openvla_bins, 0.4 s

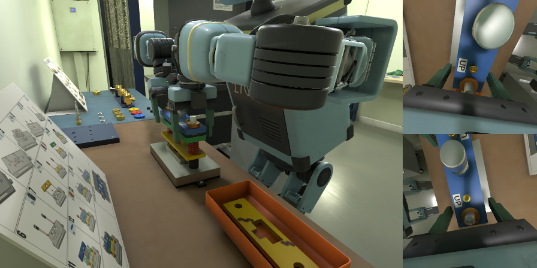R -91 -53 759, 15 99 5, -90 16 -42, 82. L -22 0 628, 0 94 34, 89 -15 42, 82. Base. Camera 1226, 1 -94 -35

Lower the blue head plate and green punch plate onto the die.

128 111 121 128 128 128 190 128 111 121 128 128 128 190 128 128 128
